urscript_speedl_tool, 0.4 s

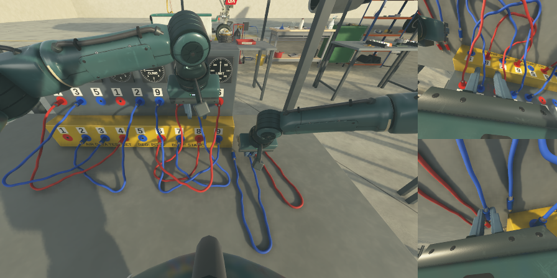R 151 413 417, 0 90 43, -100 0 -2, 14. L -33 228 387, 0 91 42, -100 0 -1, 31. Base. Head 0 40. Camera 448, 0 64 77, 100 0 0

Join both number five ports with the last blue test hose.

speedl(in_tool([0.015, -0.210, -0.046, 0.08, 0.00, 0.15]), a=5) # right
rq_move(255) # right
speedl(in_tool([0.025, -0.227, 0.003, -0.15, -0.01, -0.27]), a=5) # left
rq_move(184) # left
set_base([0.000, 0.000, 0.000])
set_head([0.00, 0.00])
